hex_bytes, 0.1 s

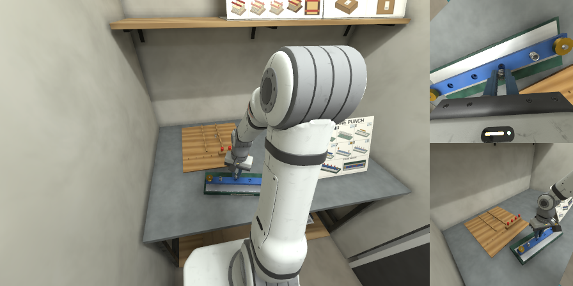R 100 593 436, 0 100 -1, -95 0 32, 14. Base. Camera 692, 0 67 74, 100 0 0

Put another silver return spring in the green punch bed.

810808836800800800F70800800800
